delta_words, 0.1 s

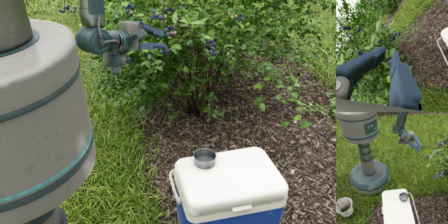R -42 399 1049, 71 30 63, -5 93 -38, 18. Camera 1188, -2 54 84, 100 3 0

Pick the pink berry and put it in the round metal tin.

R right 9 down 5 away 25 tipaway 4 ccw 1 tipright 8
